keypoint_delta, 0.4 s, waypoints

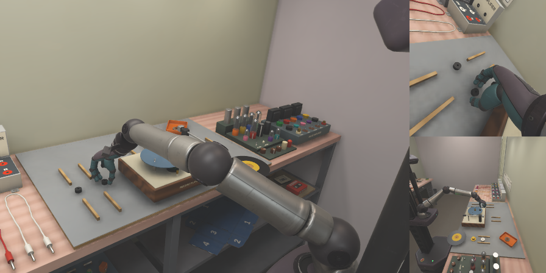R -283 603 901, 0 100 0, -92 0 39, 32, tips 15 23 125, 24 71 125, 6 70 126, -10 40 66, -21 39 59. Base. Camera 637, 4 41 91, 99 -11 0

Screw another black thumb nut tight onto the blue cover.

R500507500471499513529499488t501515497i499490499m500489498r500500498l500500498 B500500500
